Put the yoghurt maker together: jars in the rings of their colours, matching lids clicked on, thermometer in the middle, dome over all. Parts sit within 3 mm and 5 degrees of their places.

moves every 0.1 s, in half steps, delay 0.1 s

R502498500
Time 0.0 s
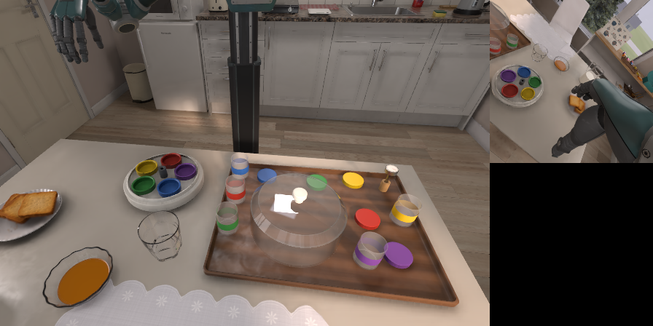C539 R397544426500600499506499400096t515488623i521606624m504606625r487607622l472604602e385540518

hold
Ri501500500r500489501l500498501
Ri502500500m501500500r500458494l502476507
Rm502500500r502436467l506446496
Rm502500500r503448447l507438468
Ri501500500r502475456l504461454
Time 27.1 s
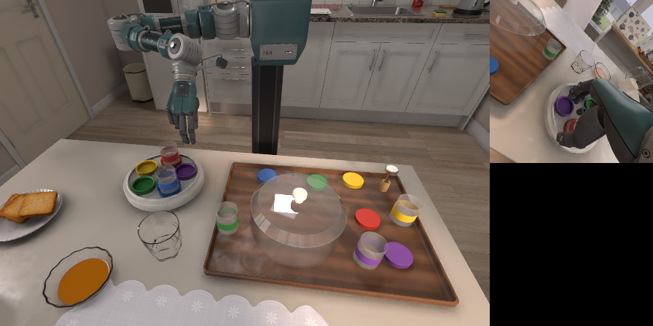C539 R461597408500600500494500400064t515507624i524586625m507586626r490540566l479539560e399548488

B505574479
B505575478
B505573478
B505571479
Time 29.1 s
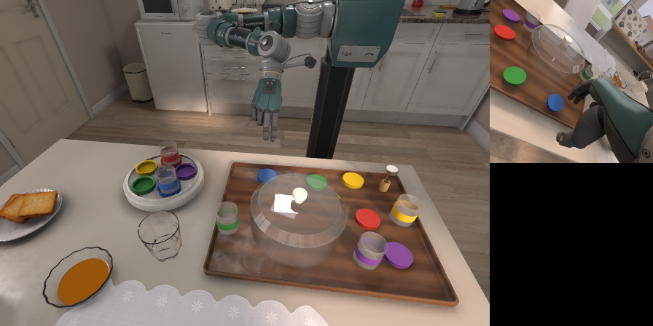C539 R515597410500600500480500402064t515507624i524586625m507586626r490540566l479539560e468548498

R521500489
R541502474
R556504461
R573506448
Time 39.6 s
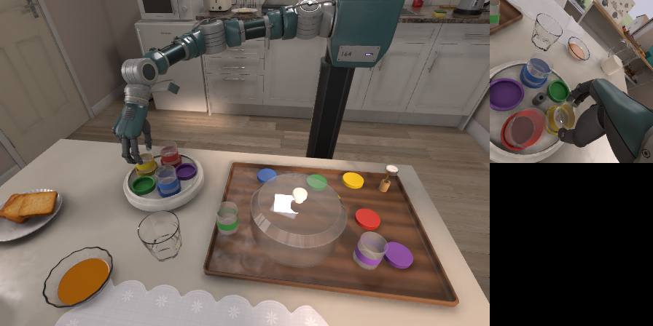C539 R423606396498600499478499402049t515514624i524578625m506578626r490543556l478542551e469553491

Rt500495500i500506500m500506500r500499501l500499501
Rt500494500i500507500m500507500r500500503l500500503
Rr500499504l500499504
Rm500502499r500498507l501498506
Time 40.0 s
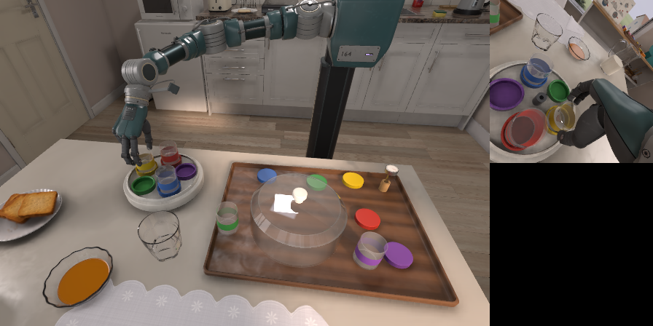C539 R423606396498600499478499402061t515509624i524584625m506585626r490542558l478542553e469553491

R502492502
R504480500r500499504l501499502
R512466495r500500502l500500502
R526454491r500500502
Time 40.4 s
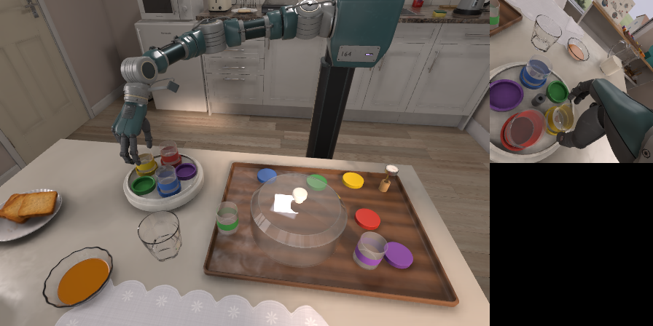C539 R423604396498600499478499402063t515507624i524586625m506586625r490540564l478540558e469553491

R549452479
R570458468l501500501
R592472457
R603484450e503498484
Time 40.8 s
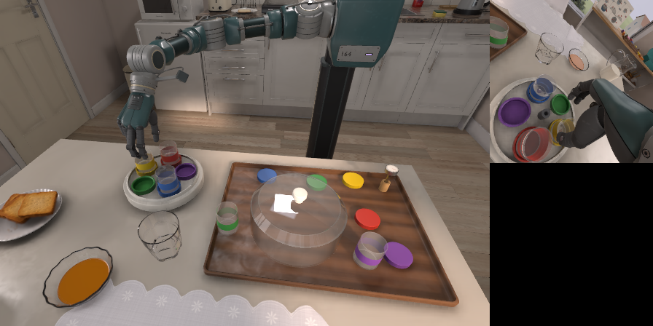C539 R431597392498600499478499402063t515507624i524586625m506586625r490540566l478540559e469551491

R609490448e505500474
R611492446498500498500e506504468
R611494446e510510459
R611494448e511510451
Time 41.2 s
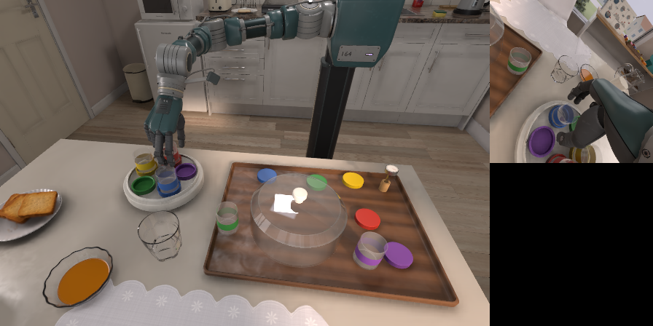C539 R454595380498600499478499403063t515507624i524586625m506586625r490540566l479540559e470551487

R611492448e515510445
R611492448e517508443
R611492448
R609492448
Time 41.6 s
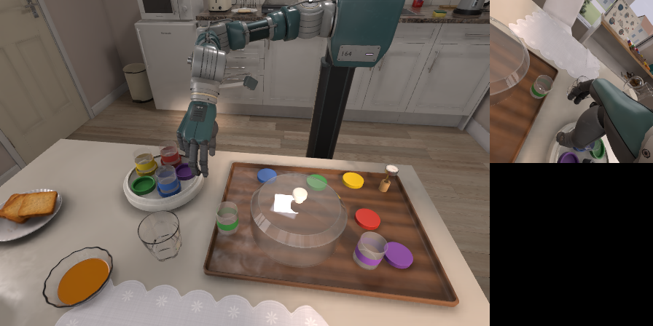C539 R476594369499600499478499403063t515507624i524586625m506586625r490540566l479540559e472552477

R609492448
R609490446
R611492448
R611492448e546500425
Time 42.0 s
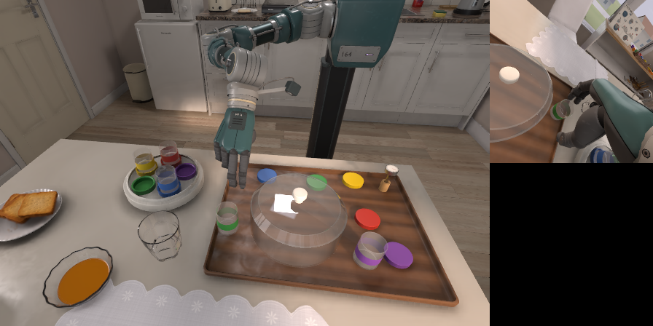C539 R497592358499600499478499403063t515507624i524586625m506586625r490540566l479540559e478554463

R609494448
R609492448
R609498448
R609504448
